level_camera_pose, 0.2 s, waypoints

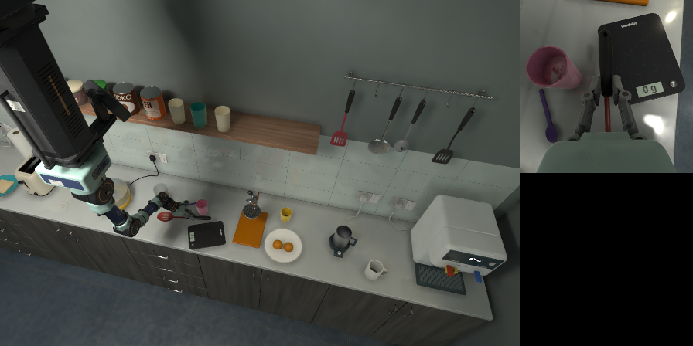R -362 1649 1074, 70 71 -1, -2 0 -100, 19. Base. Camera 2596, 2 75 66, 100 -3 0
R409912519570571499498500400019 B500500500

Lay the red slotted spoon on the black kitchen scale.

R409912519570571499498500400000 B504474500
